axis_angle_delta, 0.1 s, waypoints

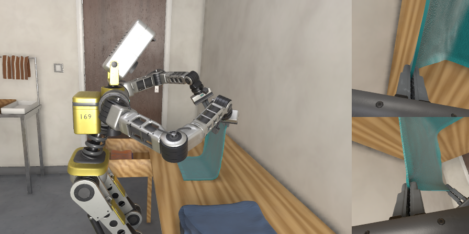R 545 -126 1054, 41 71 -57, -86 51 0, 3. L 551 134 1056, 55 -2 -84, -84 3 -55, 3. Base. Camera 89 -1218 1363, 19 95 -24, 98 -19 5

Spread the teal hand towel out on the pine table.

right position: 2.3 -0.4 -2.5; rotation: -0.86 0.50 0.14 3.1; gripper: 0.0
left position: 2.3 0.1 -2.5; rotation: -0.12 -0.99 0.12 3.1; gripper: 0.1
base: 0.0 0.0 0.0
